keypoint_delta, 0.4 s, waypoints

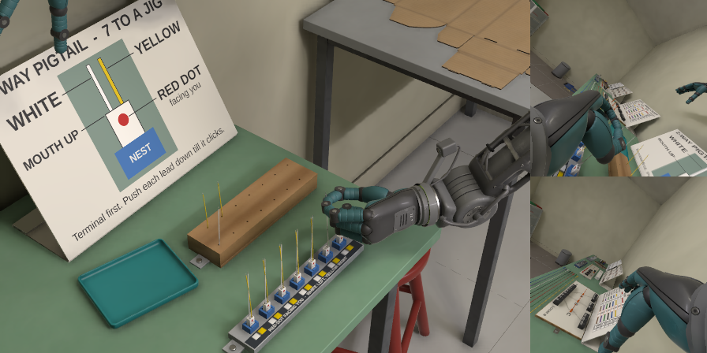R -309 536 898, -27 91 -31, -61 -41 -68, 96, tips 15 -12 123, 21 106 124, 4 106 125, -13 107 122. L 75 810 905, -93 7 36, 37 13 92, 0, tips 18 -40 106, 20 -50 108, 6 -44 64, -10 -42 56. Base. Camera 941, -1 64 77, 100 1 0

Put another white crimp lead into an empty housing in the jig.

R500500500t500500500 L495504499t500495497i500504498m500500500r500500501
